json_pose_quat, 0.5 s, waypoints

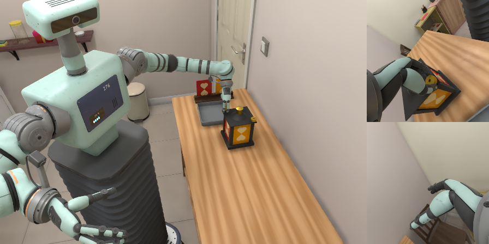R 446 -340 582, 61 74 -27, 77 -63 1, 81, tips 13 -10 103, 18 89 104, 3 90 105. L 307 544 177, -2 1 -100, -54 84 1, 21, tips 12 -23 104, 20 -55 105, 5 -57 105. Base. Camera 710 -501 1008, -41 65 -63, 87 49 -6
{"right": {"position": [0.446, -0.340, 0.582], "rotation": [0.257, -0.718, -0.342, -0.549], "gripper": 0.081, "thumb": [0.013, -0.010, 0.103], "index": [0.018, 0.089, 0.104], "middle": [0.003, 0.090, 0.105]}, "left": {"position": [0.307, 0.544, 0.177], "rotation": [0.007, 0.281, -0.960, -0.005], "gripper": 0.021, "thumb": [0.012, -0.023, 0.104], "index": [0.020, -0.055, 0.105], "middle": [0.005, -0.057, 0.105]}, "base": [0.000, 0.000, 0.000]}

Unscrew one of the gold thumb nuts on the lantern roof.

{"left": {"rotation": [0.003, 0.680, -0.733, -0.003], "gripper": 0.005, "thumb": [0.014, -0.039, 0.099], "index": [0.018, -0.047, 0.102], "middle": [0.005, -0.048, 0.102]}}
